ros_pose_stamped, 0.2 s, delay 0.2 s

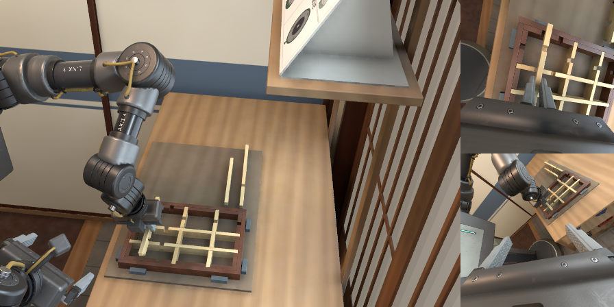R 481 -71 1113, -23 78 -59, 93 -1 -38, 110. L 440 261 850, 0 40 -92, 94 31 14, 9. Base. Camera 953 -467 1804, -29 72 -63, 92 40 3
right_pose: {position: {x: 0.4813, y: -0.0710, z: 1.1130}, orientation: {x: -0.690, y: -0.564, z: -0.176, w: 0.419}}
right_gripper: {position: 0.1100}
left_pose: {position: {x: 0.4404, y: 0.2613, z: 0.8504}, orientation: {x: -0.564, y: -0.800, z: -0.167, w: 0.117}}
left_gripper: {position: 0.0090}
base: {forward: 0.0000, left: 0.0000, turn_left: 0.000}

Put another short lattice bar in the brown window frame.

right_pose: {position: {x: 0.4812, y: -0.0706, z: 1.1131}, orientation: {x: -0.690, y: -0.563, z: -0.176, w: 0.419}}
left_pose: {position: {x: 0.4413, y: 0.2618, z: 0.8473}, orientation: {x: -0.564, y: -0.800, z: -0.170, w: 0.113}}
left_gripper: {position: 0.0000}
